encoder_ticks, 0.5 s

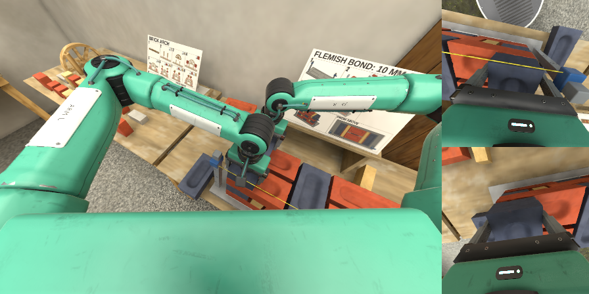R joints 96 45 -102 124 -92 81 110, 466 -165 275, 1 0 -100, -53 -85 -1, 106. L joints 91 4 -96 120 87 -84 84, 332 -83 273, 0 0 -100, 53 85 0, 105. Torso joints 659. Base. Head -1 56. Camera 127 -3 738, 56 -1 -83, -1 -100 0
3137,2558,883,3453,1002,2966,3303,106,3081,2094,950,3411,3043,1092,3004,105,659,0,0,2048,2039,2684

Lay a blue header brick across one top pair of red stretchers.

3199,2555,933,3461,1091,3017,3317,105,3145,2110,1019,3430,3135,1060,2995,105,659,0,0,2048,2039,2684
